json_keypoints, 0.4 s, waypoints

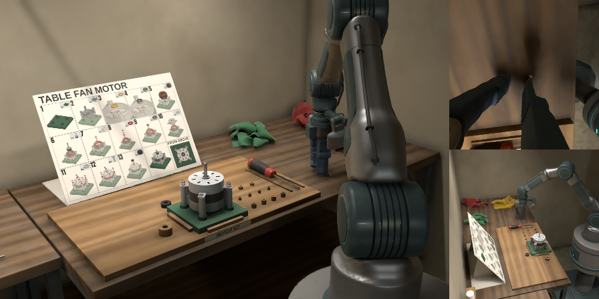R 510 -339 22, 0 -1 -100, -92 39 0, 26. Base. Camera -441 611 579, 78 -51 -35, -56 -83 -2
{"arm": {"points": [509.7, -338.7, 142.3, 531.0, -348.5, 22.3, 488.2, -330.2, 22.2]}, "base": [0.0, 0.0, 0.000]}

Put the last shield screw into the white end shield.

{"arm": {"points": [509.1, -339.2, 135.2, 530.6, -349.1, 15.3, 487.9, -330.9, 15.1]}, "base": [-0.1, -0.1, 0.000]}
